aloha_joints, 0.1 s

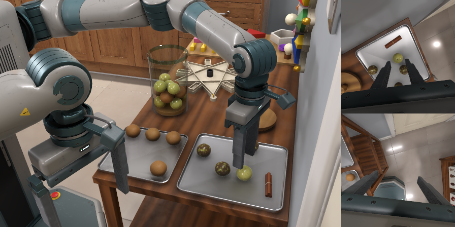R joints 102 41 -86 100 100 -99 77, 605 -222 166, 0 0 -100, -27 -96 0, 128. L joints 100 11 -108 50 108 -84 25, 786 116 75, 0 -1 -100, -20 -98 1, 47. Torso joints 580. Base. Camera 925 -511 636, -39 73 -56, 90 44 -5
[1.748, 0.195, -1.888, 0.872, 1.891, -1.464, 0.429, 0.37, 1.772, 0.708, -1.505, 1.747, 1.753, -1.735, 1.337, 1.00, 0.580, 0.000, 0.000, 0.000]

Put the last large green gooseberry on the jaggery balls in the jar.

[1.714, 0.191, -1.921, 0.882, 1.880, -1.414, 0.439, 0.37, 1.772, 0.708, -1.506, 1.747, 1.753, -1.735, 1.336, 1.00, 0.580, 0.000, 0.000, 0.000]
